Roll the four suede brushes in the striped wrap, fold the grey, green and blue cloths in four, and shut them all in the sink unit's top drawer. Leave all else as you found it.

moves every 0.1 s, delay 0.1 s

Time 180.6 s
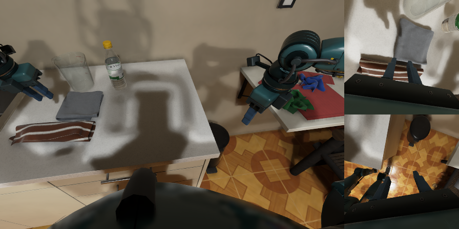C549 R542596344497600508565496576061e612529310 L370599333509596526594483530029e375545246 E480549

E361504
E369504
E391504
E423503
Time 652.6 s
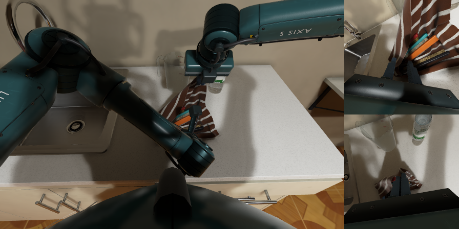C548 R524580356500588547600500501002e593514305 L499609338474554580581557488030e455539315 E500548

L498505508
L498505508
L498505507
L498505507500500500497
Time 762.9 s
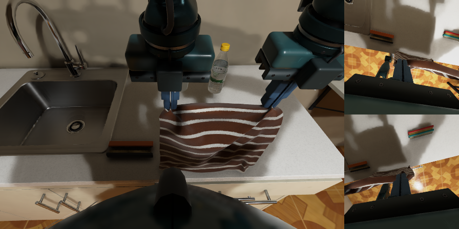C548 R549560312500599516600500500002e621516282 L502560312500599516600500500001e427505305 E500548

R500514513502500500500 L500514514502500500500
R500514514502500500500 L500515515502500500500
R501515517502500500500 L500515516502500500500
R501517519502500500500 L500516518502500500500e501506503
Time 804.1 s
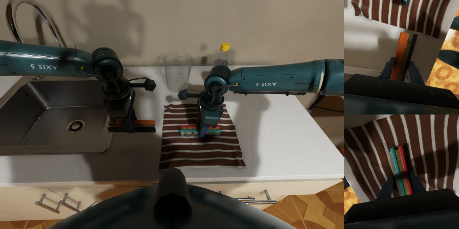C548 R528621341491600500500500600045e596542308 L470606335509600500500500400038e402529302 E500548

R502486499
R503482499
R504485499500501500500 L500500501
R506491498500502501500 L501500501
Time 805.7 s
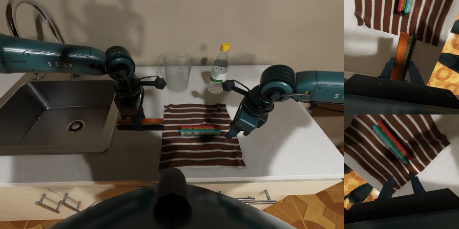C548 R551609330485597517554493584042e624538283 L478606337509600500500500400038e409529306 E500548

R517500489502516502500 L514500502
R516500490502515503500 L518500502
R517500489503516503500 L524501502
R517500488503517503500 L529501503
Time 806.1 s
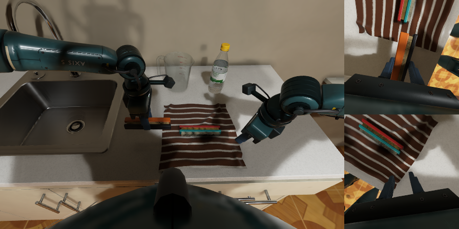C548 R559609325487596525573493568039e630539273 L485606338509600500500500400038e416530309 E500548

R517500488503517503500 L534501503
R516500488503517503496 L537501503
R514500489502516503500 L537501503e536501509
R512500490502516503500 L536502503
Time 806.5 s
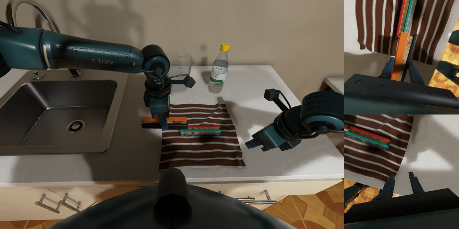C548 R567609319490594533590495543035e635541262 L502607340508600500500500400038e431531314 E500548

R510501491502515502500 L534502503
R508501493502513502500 L530502502
R504501496502512502500 L524503502
R502501497502511502500 L521504501
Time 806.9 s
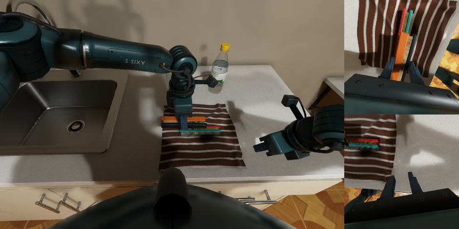C548 R570609316494593537597497525035e636542257 L515608341509600500500500400038e444534316 E500548

R500501498502510502497 L518505500
R500501498502509501497 L517506500
R500502498501508501500 L516507501
R500502499501508501500 L514507501
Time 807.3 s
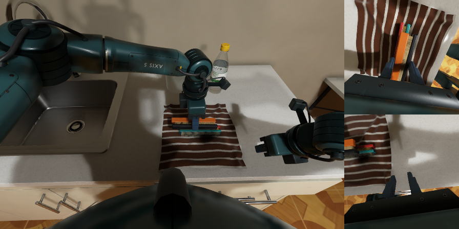C548 R571610315498591541600498510032e636542257 L523610341509600500500500400038e452536316 E500548

R499502499501507501500 L511506500
R499501499501505501500 L508504500
L504502500
hold
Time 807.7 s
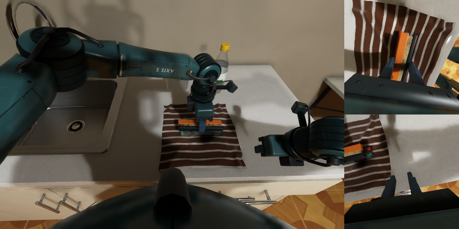C548 R570610315500590543600500500032e636543258 L527613341509600500500500400038e455538315 E500548

L500500500
hold
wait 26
L501501501
L501503502
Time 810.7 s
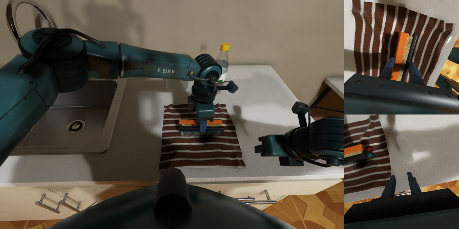C548 R570610315500591542600500500032e636543258 L528613342509600500500500400038e456538315 E500548

L501504502
L501504502
L501504501
L500504501
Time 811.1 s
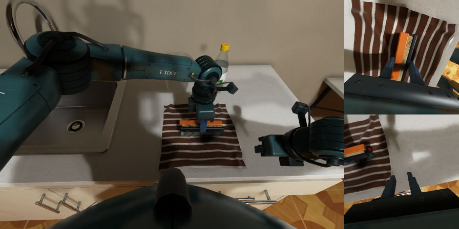C548 R570610315500591542600500500032e636543258 L528615342509600500500500400038e456540315 E500548

L500503501
L500503500
L500503500
L500502500
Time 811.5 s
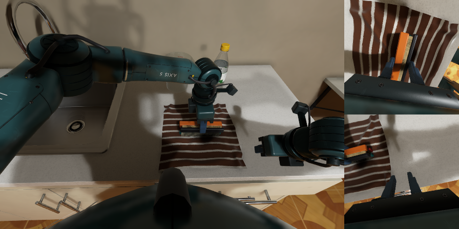C548 R570610315500591542600500500032e636543258 L528617342509600500500500400038e457541315 E500548

L500501500
hold
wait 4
L500501500
hold
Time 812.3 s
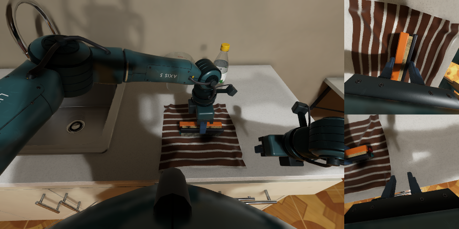C548 R570610315500591542600500500032e636543258 L528617342509600500500500400038e457541315 E500548

hold
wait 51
L500500500500500500510
L500500500500500500509
hold
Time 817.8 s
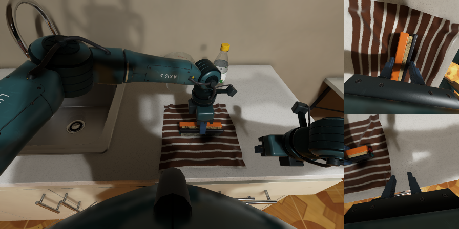C548 R570610315500591542600500500032e636543258 L528617342509600500500500400047e457541315 E500548

hold
hold
L499496500
L499491500
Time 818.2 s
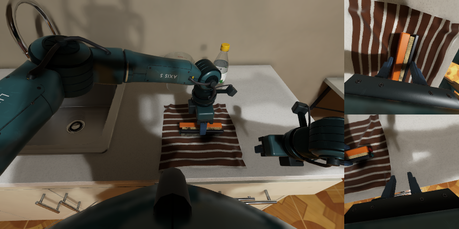C548 R570610315500591542600500500032e636543258 L528616342509600500500500400047e457541315 E500548

L499487500
L499485500
L498488499500499500500
L496493498500498500500
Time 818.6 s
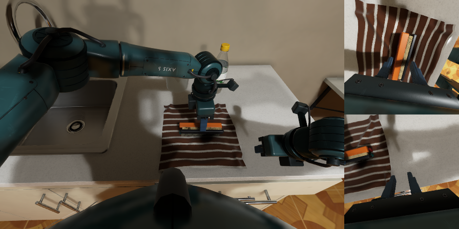C548 R570610315500591542600500500032e636543258 L527611342509600500501500400047e455537315 E500548

L494495497501495499500
L492496496502492498497
L489496494502489498500
L487496492502487498500
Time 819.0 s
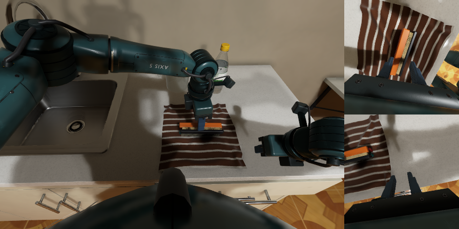C548 R570610315500591542600500500032e636543258 L524609340511599504513502401044e449534316 E500548

L486497491502485498500
L486498490502484497500e481486498
L486497490503483497500e484487498
L485497489503482497497e482487497
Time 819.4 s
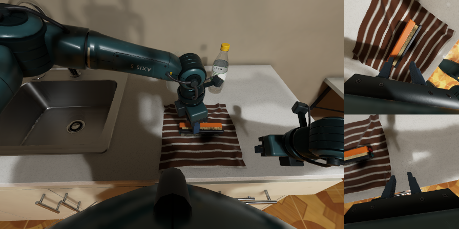C548 R570610315500591543600500500032e636543258 L517607335513598512540506409044e441529315 E500548

L485499489503482497500e485490497
Re500497502 L486499490503483497500
R500500500 L488499490503483497500
L490499491503483497500
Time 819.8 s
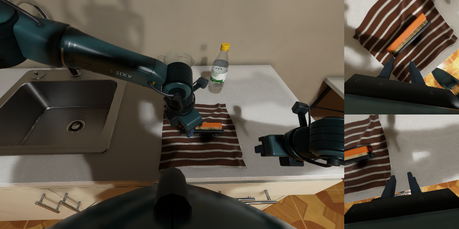C548 R570610315500590543600500500032e636542259 L511607331514597520560507421041e435525314 E500548

R498501500 L491501490502484498500
R496501500 L491502489502484498496
R494502500 L491502489503483497500
R491502500 L491503488503482497500
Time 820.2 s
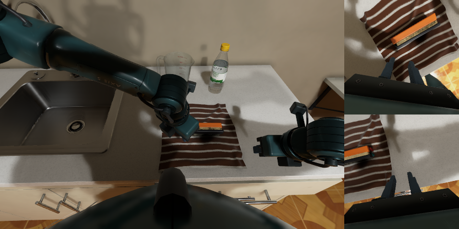C548 R569611315500591542600500500032e635542261 L508607326512596527579507439037e433523313 E500548

R489502500 L492505488503482497500
R488503500 L492506488503482497497
R487504500 L493506488503483497500
R487504500 L494506488503484497500e505505502
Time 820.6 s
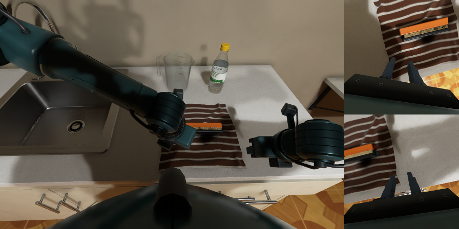C548 R563612315500591542600500500032e632543268 L504609321508594534592506462034e433525314 E500548

R487504500 L495507489503484497500e508505502
R488505500 L496507490502485497500
R490505500 L497508492502488498500
R491505500 L499509493502489499500
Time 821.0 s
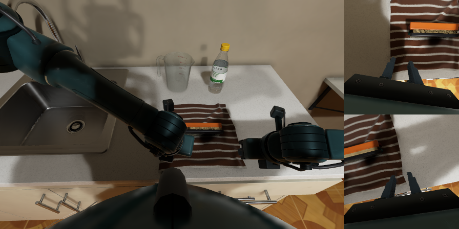C548 R558614315500590543600500500032e629545275 L502613316503592540599502486034e436529315 E500548

R491508500 L499511493502490499500
R491510500 L500512494502491498500
R492509500 L500511495501493498500
R494507500 L499509496501494499500
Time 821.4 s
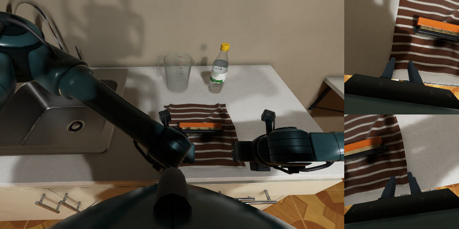C548 R554618315500590543600500500032e626547280 L502618314500591542600500499034e440534316 E500548

R497504500
L500501499500499500500
hold
hold
R500502499 L499502500
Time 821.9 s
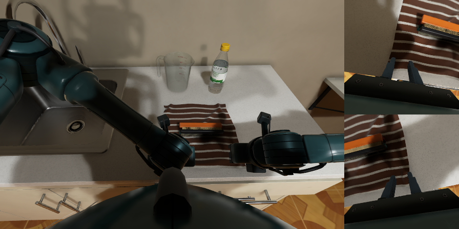C548 R554619315500590543600500500032e625548281 L502619313500591542600500501034e441535316 E500548

R499504498 L498505499
R498506497 L498506499
R498506496 L498506500
R499506497 L498506500
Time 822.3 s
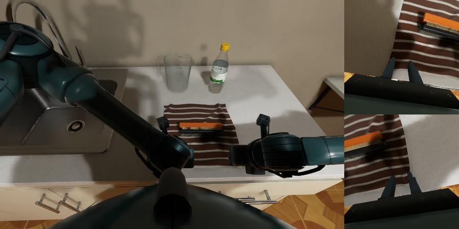C548 R553621314500590543600500500032e625550281 L501621313500591542600500500034e440537316 E500548

R499506498e498500503 L499506499
R499505500 L500505500
R499504500 L500504500
R500504500 L500503500
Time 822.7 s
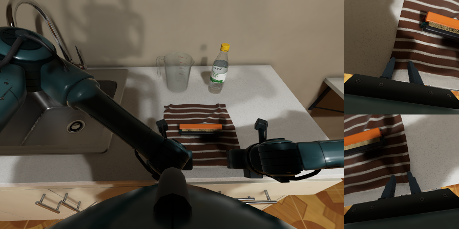C548 R553624313500590543600500500032e624550282 L501624313500591542600500500034e440539316 E500548

R501504500 L500503500
R501503500 L500502500500500500497
R500503500 L500502500
L500502500500500500490
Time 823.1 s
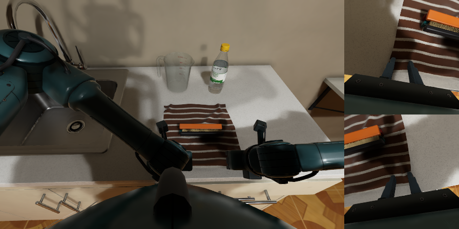C548 R553624313500590543600500500032e624551283 L501624313500591543600500500031e441539316 E500548

R501503500499500500500
L499502500499500500510
hold
hold
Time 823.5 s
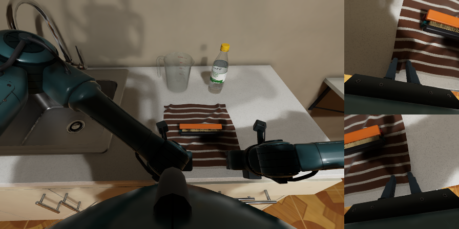C548 R553624313500590543600500501032e624551283 L501624313500591542600500500030e440539316 E500548

hold
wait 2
R500502500499500500493 L500502500500500500493
Le503498500
R499502500 L501502500
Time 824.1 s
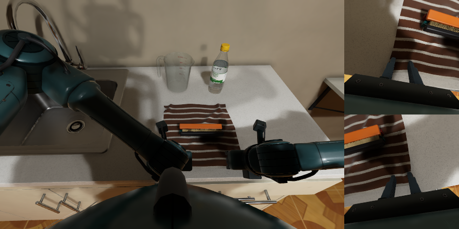C548 R552625313500591542600500501025e624551283 L501624313500590543600500500026e441539316 E500548

R499502500500500500495 L502502501500500501493
R499502500
R499502500500500500494 L501502500499500500495
R498502500 L501502500
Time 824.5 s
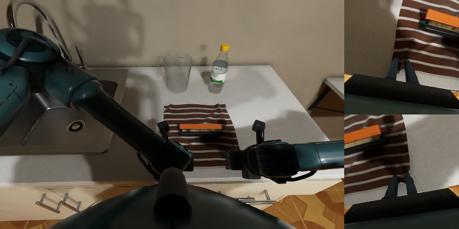C548 R552625313500590543600500501015e623551283 L502624313500591542600500500015e442539316 E500548

R498502500499500500495 L501502500500500500494
hold
R499502500500500500497 L501502500500500500497
hold
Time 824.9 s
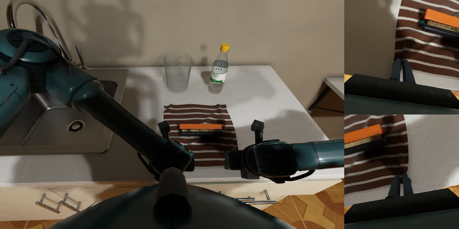C548 R551625313500590543600500501003e623551284 L502624313500590543600500500002e442539316 E500548

R499502500499500500497 L501502500499500501497
R499502500 L502502500
R499502500
L500502500500500500504
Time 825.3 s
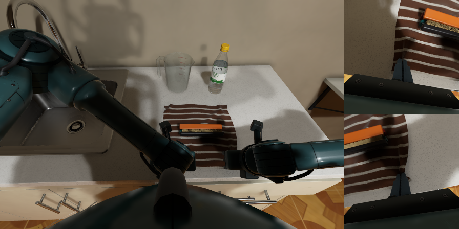C548 R551625313500590543600500501002e622552285 L503624313499591542600501500001e443539316 E500548

hold
R500502500500500500504
hold
hold
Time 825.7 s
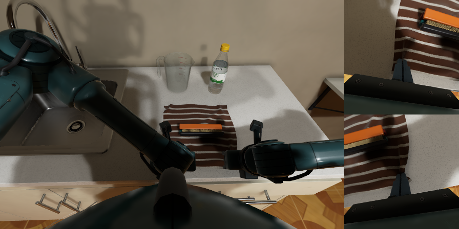C548 R551625313500590543600500501002e622552285 L503624313499590543600500501001e443539316 E500548

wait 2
R500499500498500500500 L500499502499500499500
R500496501 L500496504498501498500
R500492503497500500500 L500492505497501498500
R499489504497500500500 L501490505497501498500
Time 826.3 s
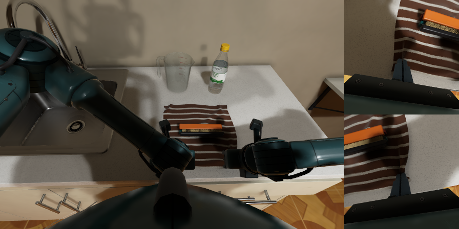C548 R551623313500591541600500501002e622550285 L503623314501591541600499500001e440538316 E500548

R499489504497500500500 L501489506496501497500
R499489504496500500500 L500489507496501497500
R499489505495500500500 L500489507495501497500
R500489506495501500500 L500489507495501497500
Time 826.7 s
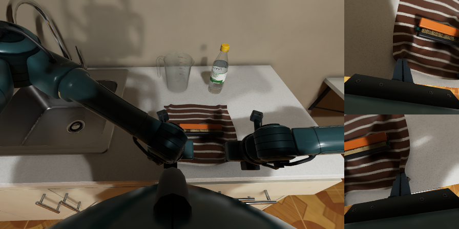C548 R550618316500594534600500501002e622547286 L503618317506594534600494498001e434534315 E500548

R500489507494501500500 L500489508494501497500
R500488507493500500500 L501489508493501498500
R500488509492500500500 L501489508492501498500
R500489509491500500500 L500489509491500497500e489492496
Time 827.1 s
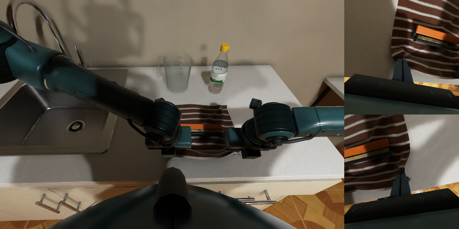C548 R550613318500597526600500500002e621543287 L503613320510596526600490498001e428532314 E500548

R499490510490500501500e495489507 L500490509490500497500e491496497
R500491510490500501500 L500490509490501498500
R500492510490500500500 L500492509490501499500
R500493510489500500500 L500494510489500499500
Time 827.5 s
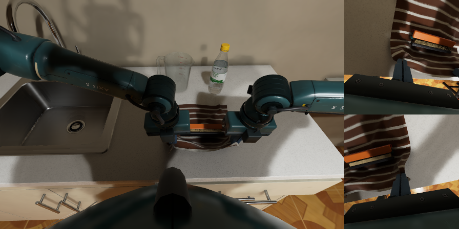C548 R550609323500600509600500500002e619539290 L503608325514599509599486499001e425531313 E500548

R500493511489500500500 L500494511488500500500
R500494512488500500500 L499494512488500500500
R500494512488500500500 L500494512488500500500
R501494512487500500500 L500495512487500500500
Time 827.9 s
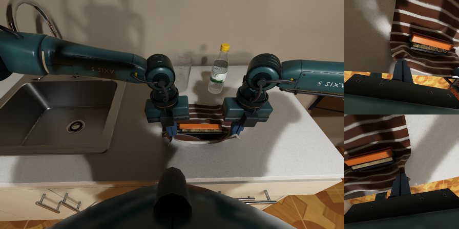C548 R550606328500600493600500500002e614538295 L503606329514599493599486501001e426534313 E500548

R501496511487500500500 L501496511487500501500
R500498511487500500500 L501498511487500501500
R500499511487500500500 L501499510487500500500
R500501511487500500500 L500500510486500500500
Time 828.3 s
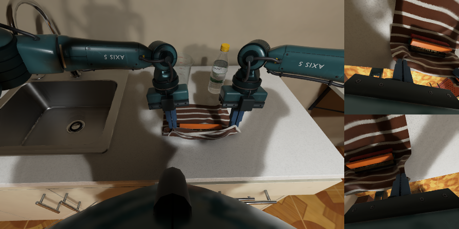C548 R550604333500595470600500500002e607539301 L503604335514595470599487504001e431538315 E500548

R500502510486500500500 L500502511485500500500
R500503510485500500500 L500503511485500500500
R500503510485500500500 L500503510486500501500
R500502509487499500500 L500502509487499501500
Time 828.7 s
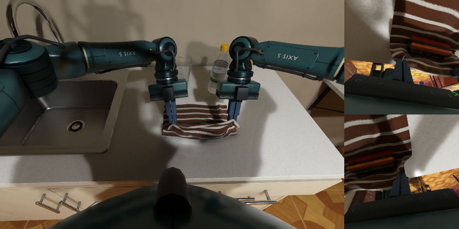C548 R550605337500587451600500500002e596543308 L503605339514586452599488507001e443545316 E500548

R500502507490499500500 L500502508490499500500
R500502506492500500500 L500502506492500500500
hold
R501500500499500499500 L501500500499500500500
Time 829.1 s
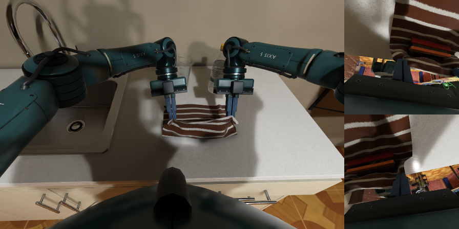C548 R550606340500579439600500500002e588546311 L503606342514578439599489509001e452549315 E500548

R500499500
R499500500500500500500
hold
hold
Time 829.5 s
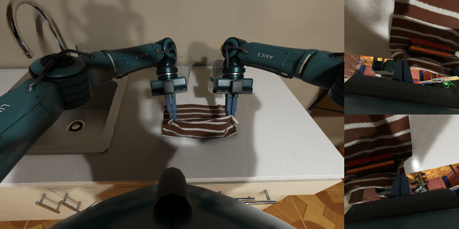C548 R550606340500579439600500500002e588546311 L503606342514578439599489509001e452549315 E500548

hold
hold
R501501502 L499501502
R501501504 L499501504
R501502505 L500502505
